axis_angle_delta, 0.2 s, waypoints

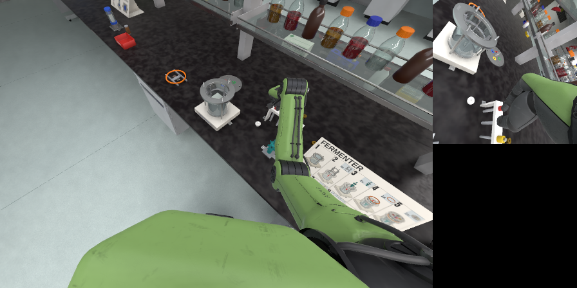R 664 -199 1083, 7 -33 -94, 92 37 -7, 3, tips 15 33 125, 16 60 125, 6 43 74, -10 40 66. Base. Camera 114 8 1652, 48 6 -87, 13 -99 0

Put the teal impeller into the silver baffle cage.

position: -5.7 -2.8 -3.0; rotation: 0.17 -0.33 -0.93 6.1; gripper: 2.1; thumb: 0.0 -1.2 0.0; index: -0.1 1.2 0.0; middle: 0.0 0.0 -0.2; ring: 0.0 0.0 0.0
base: 0.0 0.0 0.0
